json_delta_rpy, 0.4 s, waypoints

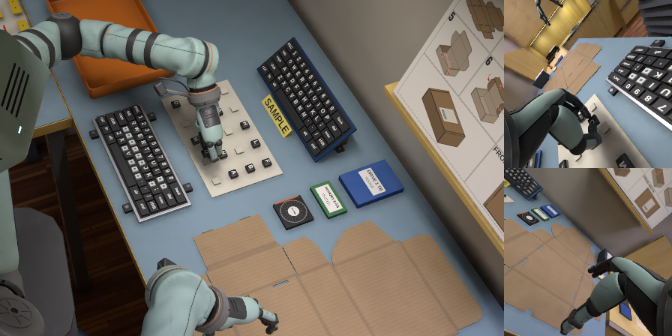R 445 -260 203, 0 0 -100, 100 0 0, 81, tips 13 -10 103, 18 89 104, 3 90 105. L 514 206 37, 1 0 -100, -18 98 0, 6, tips 15 -25 91, 16 -50 92, 6 -37 57. Base. Camera 238 -795 1393, 21 56 -80, 96 -26 7

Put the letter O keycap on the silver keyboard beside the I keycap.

{"right": {"position": {"x": 0.2, "y": 0.0, "z": -0.2}}, "left": {"position": {"x": -81.6, "y": -20.3, "z": -5.5}, "rotation": {"roll": -0.3, "pitch": 0.5, "yaw": -0.1}, "grip": 0.02, "thumb": {"thumb_x": 0.4, "thumb_y": -2.7, "thumb_z": -1.0}, "index": {"index_x": 0.3, "index_y": 2.3, "index_z": -1.0}, "middle": {"middle_x": 0.0, "middle_y": 0.0, "middle_z": 0.3}}, "base": {"forward": 0.0, "left": -0.1, "turn_left": 0.0}}
